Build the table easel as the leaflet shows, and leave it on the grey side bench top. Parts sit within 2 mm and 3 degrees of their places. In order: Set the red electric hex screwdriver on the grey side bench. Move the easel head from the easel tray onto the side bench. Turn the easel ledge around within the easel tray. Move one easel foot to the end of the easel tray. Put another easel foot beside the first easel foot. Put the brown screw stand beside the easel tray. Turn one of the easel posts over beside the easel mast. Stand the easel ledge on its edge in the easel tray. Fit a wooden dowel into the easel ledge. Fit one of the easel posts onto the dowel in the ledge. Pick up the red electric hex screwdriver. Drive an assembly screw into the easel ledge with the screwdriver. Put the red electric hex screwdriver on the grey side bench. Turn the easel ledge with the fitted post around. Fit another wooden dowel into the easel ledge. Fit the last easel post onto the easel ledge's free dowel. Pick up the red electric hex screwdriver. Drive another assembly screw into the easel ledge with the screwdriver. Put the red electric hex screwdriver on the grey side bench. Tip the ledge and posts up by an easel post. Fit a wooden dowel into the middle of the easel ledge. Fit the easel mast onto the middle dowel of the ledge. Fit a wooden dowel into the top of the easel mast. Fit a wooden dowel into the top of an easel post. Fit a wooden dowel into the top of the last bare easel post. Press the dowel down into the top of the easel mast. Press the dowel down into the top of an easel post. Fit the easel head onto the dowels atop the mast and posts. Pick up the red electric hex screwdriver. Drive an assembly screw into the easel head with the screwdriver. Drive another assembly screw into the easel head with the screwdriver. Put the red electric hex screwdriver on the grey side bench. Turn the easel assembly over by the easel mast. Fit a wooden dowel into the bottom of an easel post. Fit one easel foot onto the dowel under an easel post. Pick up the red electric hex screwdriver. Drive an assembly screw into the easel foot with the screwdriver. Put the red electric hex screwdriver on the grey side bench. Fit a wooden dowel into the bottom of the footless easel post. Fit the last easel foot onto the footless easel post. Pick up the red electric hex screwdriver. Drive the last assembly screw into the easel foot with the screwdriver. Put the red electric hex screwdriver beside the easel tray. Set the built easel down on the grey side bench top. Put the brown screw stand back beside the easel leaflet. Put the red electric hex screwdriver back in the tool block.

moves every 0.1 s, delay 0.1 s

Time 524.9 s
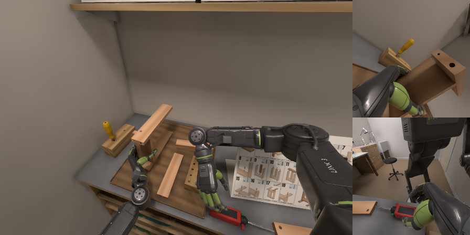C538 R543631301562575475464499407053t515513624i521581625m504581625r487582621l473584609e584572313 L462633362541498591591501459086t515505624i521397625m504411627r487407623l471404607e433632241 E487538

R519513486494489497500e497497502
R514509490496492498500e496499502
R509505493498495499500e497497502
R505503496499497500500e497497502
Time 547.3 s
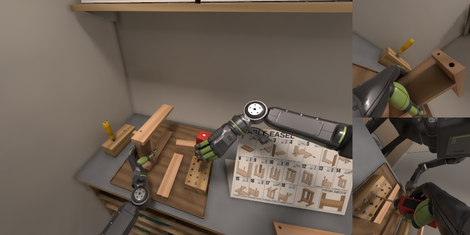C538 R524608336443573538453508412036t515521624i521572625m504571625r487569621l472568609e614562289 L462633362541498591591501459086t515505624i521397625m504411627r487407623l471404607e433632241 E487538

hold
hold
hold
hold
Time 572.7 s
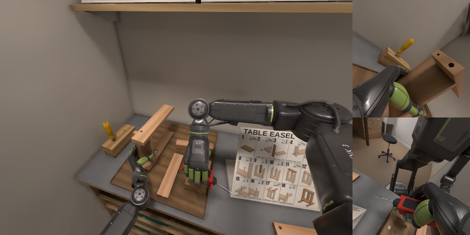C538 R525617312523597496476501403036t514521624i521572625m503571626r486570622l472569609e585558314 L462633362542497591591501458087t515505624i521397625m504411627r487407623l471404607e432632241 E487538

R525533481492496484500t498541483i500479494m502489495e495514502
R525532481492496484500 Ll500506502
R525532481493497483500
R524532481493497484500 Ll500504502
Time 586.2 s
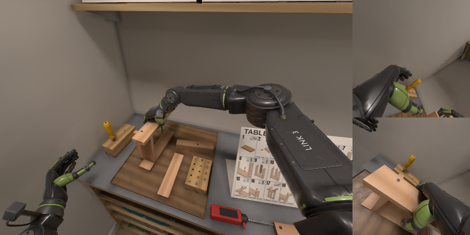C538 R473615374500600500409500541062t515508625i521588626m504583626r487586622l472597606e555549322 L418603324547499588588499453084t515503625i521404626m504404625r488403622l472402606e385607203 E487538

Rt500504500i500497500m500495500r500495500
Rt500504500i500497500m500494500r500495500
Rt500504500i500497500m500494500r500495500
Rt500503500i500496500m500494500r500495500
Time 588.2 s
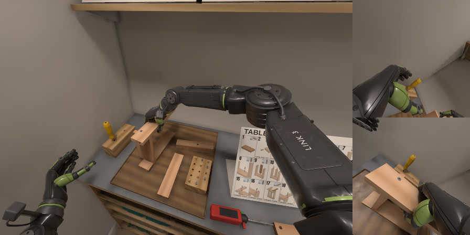C538 R473615374501600500409500541019t520526622i521567623m505553622r488561620l472592608e555549322 L418602324547499588588499453084t515503625i521404626m504404625r488403622l472402606e385607203 E487538

hold
Rt499539483l501498501
R501497499
R501496499
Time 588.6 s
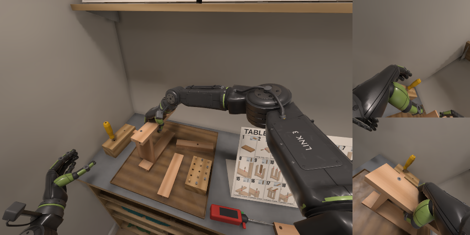C538 R473615374500600500409500541019t519526622i521567623m504554623r488561620l472592608e556549322 L418603324547499588588499453084t515503625i521404626m504404625r488403622l472402606e385607203 E487538

Rt498539484i499484496l501499500
hold
hold
hold
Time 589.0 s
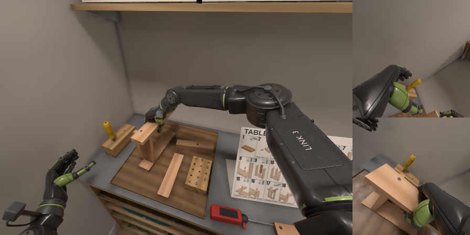C538 R473615374500600500409500541019t518526622i520567622m504554623r488561620l472593608e556549321 L418603324547499588588499453084t515503625i521404626m504404625r488403622l472402606e385607203 E487538

hold
Rt497539484i500485497
hold
R501497499
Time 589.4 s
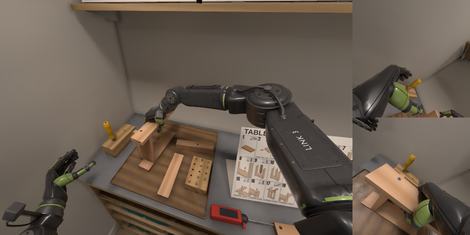C538 R473615374501600500409500541019t518526622i520567623m504554623r488561620l472593608e555549321 L418602324547499588588499453084t515503625i521404626m504404625r488403622l472402606e385607203 E487538

hold
R501494499t497539484m500493497l501500500
R501486499
R501478498501500500500
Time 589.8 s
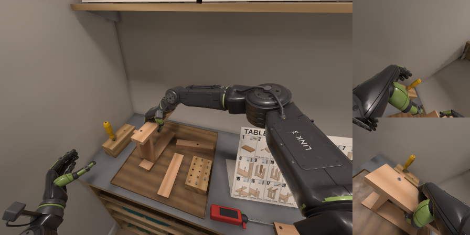C538 R473614374501600500409501541020t516526622i520567623m504554623r488561620l472594607e556548321 L418603324547499588588499453084t515503625i521404626m504404625r488403622l472402606e385607203 E487538

R501475497502501500500t499538485m501493498l501501499
R500472496505501498500
R499472493510501495500e498469494
R497474489513500494500e494461491
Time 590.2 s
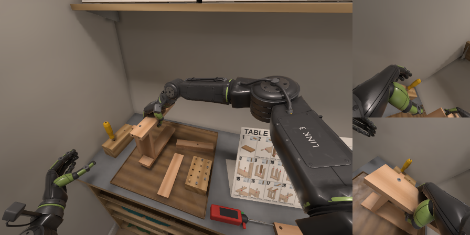C538 R473604373503600506409501542020t515526622i520567623m504555624r488562620l472596607e556538320 L418602324547499588588499453084t515503625i521404626m504404625r488403622l472402606e385607203 E487538

R496477488515500493500e490461489
R495480488516501492500e488470490
R494483489516501492500e486477491
R493489490516501492500i501486497l500501500e485487494
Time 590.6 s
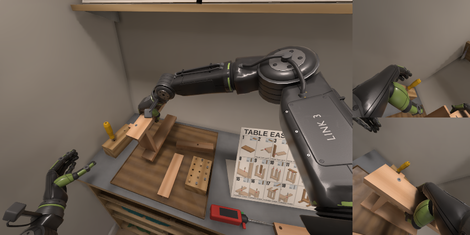C538 R471597369515595529410501543020t515526622i520567623m504555624r488562620l473596607e552525315 L418603324547499588588499453084t515503625i521404626m504404625r488403622l472402606e385607203 E487538

R492494491517502492500e485499499
R490500491517502492500e484509503
R488503492517501492500t499537486l500502499e481517506
R489505494516501492500e481519506
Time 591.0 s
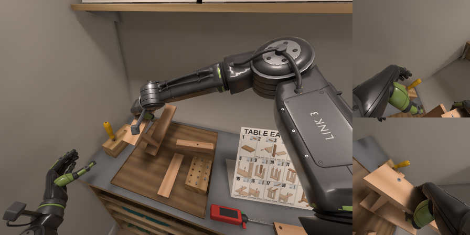C538 R468595367527582550411501546020t515526622i522567623m504555624r488563620l472597606e545527316 L418603324547499588588499453084t515503625i521404626m504404625r488403622l472402606e385607203 E487538

R490504495514501493500e482519505
R493503495511500495500e484515503
R496501496508500497500e490512502
R499500497505500498500e494509502
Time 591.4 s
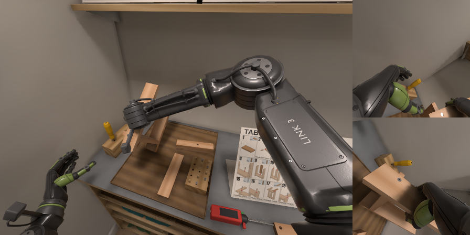C538 R464598366534569564412501547020t514526622i522566623m504555624r488563620l472597606e540534318 L419603324547499588588499453084t515503625i521404626m504404625r488403622l472402606e385607203 E487538

Rt501537486i499488498r500493498l500502499
R501497499501500499500
hold
hold
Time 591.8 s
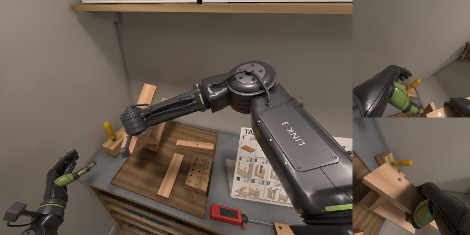C538 R463598366536567565412501547020t514526622i522567623m504555624r488563620l472598606e539535318 L419603324547499588588499453084t515503625i521404626m504404625r488403622l472402606e385607203 E487538

Ri499486497l500503499
hold
Rt501538485m501491496r501492497l500498501
Rl500499500
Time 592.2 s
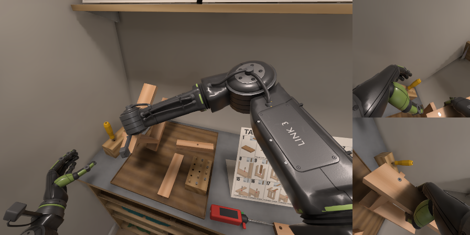C538 R463598366536567565412501547020t514526621i521567623m504555623r488563620l472600605e539535318 L419603324547499588588499453084t515503625i521404626m504404625r488403622l472402606e385607203 E487538

R501497498502500500500
hold
Rt502538485r500494498l501486505
hold
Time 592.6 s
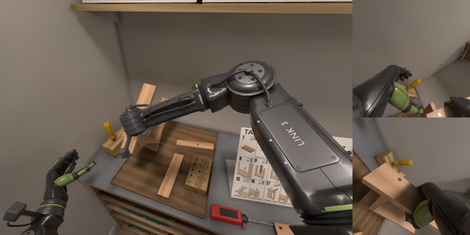C538 R463598366536566566412501547019t514526621i521567623m505555623r488562620l472595607e539535318 L419603324547499588588499453084t515503625i521404626m504404625r488403622l472402606e385607203 E487538

hold
Ri500485496l500499500
hold
hold
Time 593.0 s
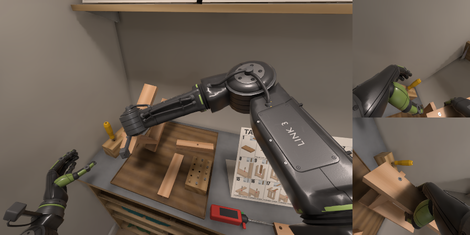C538 R463598366536566566412501547019t516526622i522565623m505554623r488562619l472588609e539535318 L419603324547499588588499453084t515503625i521404626m504404625r488403622l472402606e385607203 E487538

Ri499488498m499493498r500494498
hold
R502498499
R502499500
R503501501
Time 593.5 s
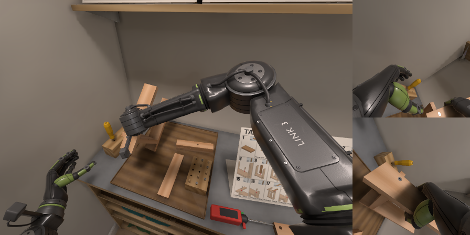C538 R463598366536566566412501547020t516526622i522566623m504555624r488562619l472588609e539535318 L419603324547499588588499453084t515503625i521404626m504404625r488403622l472402606e385607203 E487538

R503502502
R503502502i499486497r500495499l501501500
R503501501500500499500
R503501501
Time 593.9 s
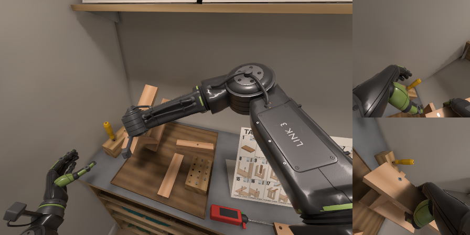C538 R464600367536566566412501547020t516526622i521566623m504555624r488562619l473589609e539536318 L419603324547499588588499453084t515503625i521404626m504404625r488403622l472402606e385607203 E487538

R503502501
R503502501501501500500m501493497l500501500
R503501501
R503501501
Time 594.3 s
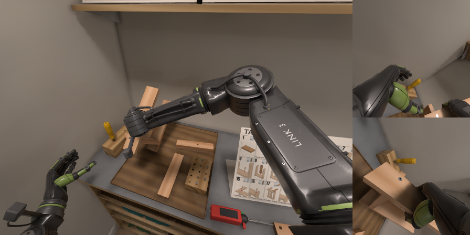C538 R465602368537566565412502548020t516526622i521566623m504555623r488562620l473592608e539538319 L419603324547499588588499453084t515503625i521404626m504404625r488403622l472402606e385607203 E487538

R503501501t500538485i500487497l501500500
R503502501e501509502
R502502501501500499500m500494498l500504498e502513503
R502502500e501510502
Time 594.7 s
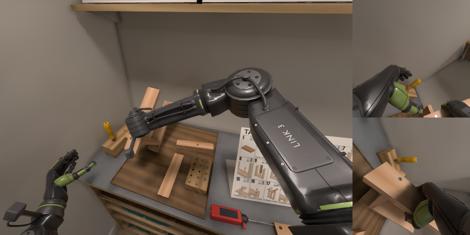C538 R466604369537566565412502548019t516526622i522566623m504554623r488562620l473594607e540541320 L419603324547499588588499453084t515503625i521404626m504404625r488403622l472402606e385607203 E487538

R501501500
R501503499i499489498
R501502498
R501504498
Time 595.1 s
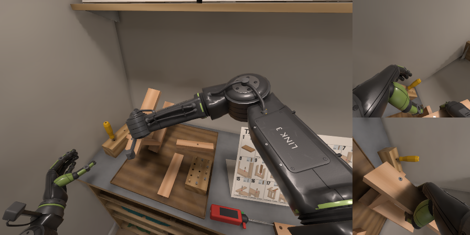C538 R466605370538566565412502548019t515526622i521566623m504555623r488562620l472595607e540543320 L418602324547499588588499453084t515503625i521404626m504404625r488403622l472402606e385607203 E487538

R501497499
hold
hold
hold
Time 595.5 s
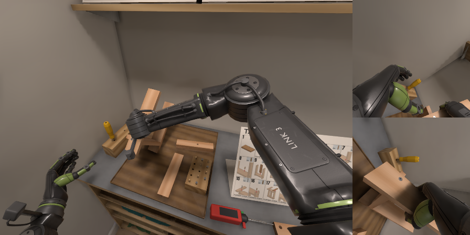C538 R465605370538566565412502548019t515526622i521566623m504555623r488562620l472595607e540543320 L418603324547499588588499453084t515503625i521404626m504404625r488403622l472402606e385607204 E487538

hold
hold
R497500491505500498500
R492504483509500496500
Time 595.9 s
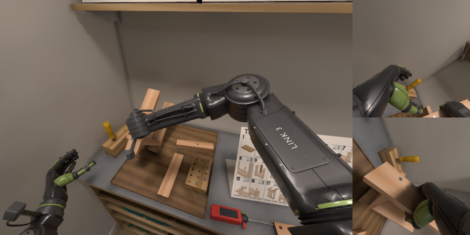C538 R465605369538564567412502548019t515526622i521566623m504555623r488562620l472595607e539543320 L418602324547499588588499453084t515503625i521404626m504404625r488403622l472402606e385607203 E487538

R489507477511500495500
R489509477511500494500t501537486i500488498m501494498l500503499e474514496
R490513479512500493500e476521496
R492516482513500493500l500504498e478529496
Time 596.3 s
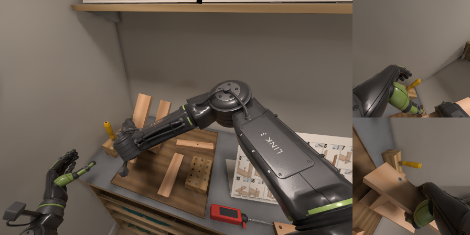C538 R460608360543549576412501548020t514526622i521567623m504555624r488562620l472597606e529548319 L418602325547499588588499453084t515503625i521404626m504404625r488403622l472402606e385607204 E487538

R496522486513501493500e479533495
R498527491513501493500r501495499l500504498e481537493
R499528494511500493500e486538493
R500525495509500494500m500495498l500503498e491534493
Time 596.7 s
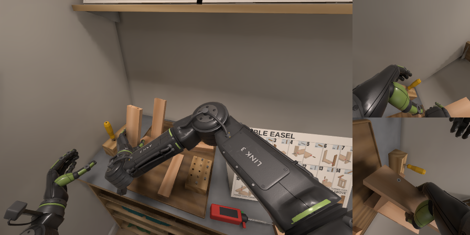C538 R457618355547529583413501549019t513526621i522567624m504554623r488560619l472602604e521563316 L419603325547499588588499453084t515503625i521404626m504404625r488403622l472402606e385607204 E487538

R501521497506500497500l500504498e495527494
R501516497503500498500e498521495
R503514499502500499500e499517496
R502512500501500499500t505537487m500496499l500503498e499516496
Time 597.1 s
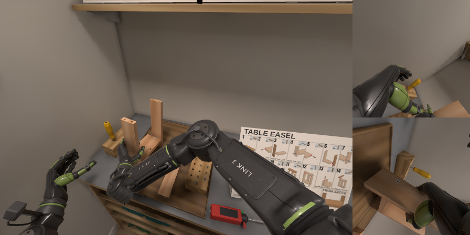C538 R457625354548521585413501549019t512526621i522567624m504554623r488560619l472605602e519573314 L419602325547499588588499453084t515503625i521404626m504404625r488403622l472402606e385607204 E487538

R502509500500500500500e500514497
R501506499500500501500e502510498
hold
Rt507538486l499500500
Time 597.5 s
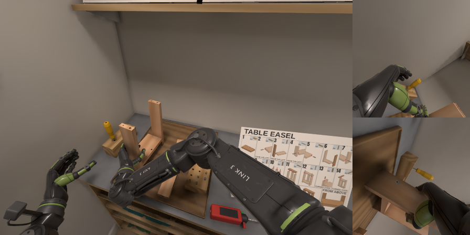C538 R457628354549519585413501549020t512526622i522567624m504554624r488560619l473607601e519577313 L419602325547499588588499453084t515503625i521404626m504404625r488403622l472402606e385607204 E487538

hold
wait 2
R501498499501500500500
Rt507538486l499499501
hold
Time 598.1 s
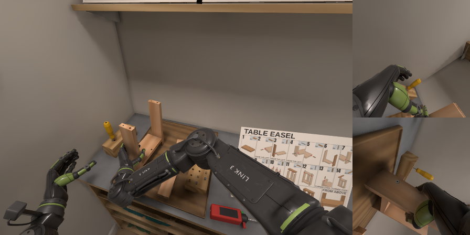C538 R457628354549517585413502550020t513526622i522567624m504554623r488560619l472606601e519577313 L419603325547499588588499453084t515503625i521404626m504404625r488403622l472402606e385607204 E487538

hold
R501500500499500502500t504524493i500492498m500497498r500498500
Rt501504499i500499500m500499500r500499500
R501499499499500501500t500499500i500502500m500502500r500502500
Rt500498500i500504501m500505501r500504500
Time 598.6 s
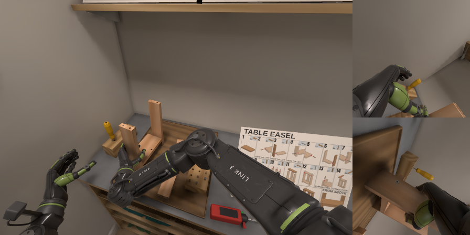C538 R457628354549518585413502550024t513523622i522569624m504555623r488560619l471606601e519577313 L419602325547499588588499453084t515503625i521404626m504404625r488403622l472402606e385607204 E487538

Rt500494501i500508501m500513501r500513501l501500500
R502499500t501478502i500523501m500533501r500524502l501499500
Rt502470501i499530500m500533501r500528502l501499501
Rt502482500i499516500r499519501l500499501
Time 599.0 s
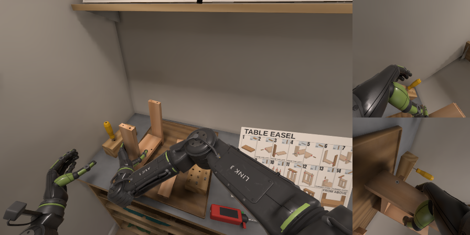C538 R457628354549519585413502550073t514501625i522593626m504585625r488585622l472605602e519577313 L419602324547499588588499453084t515503625i521404626m504404625r488403622l472402606e385607204 E487538

Rt501498500i499501500l500497502
Rt500505500i500495500l500498501
Ri500497500
Rt500502500l499501499
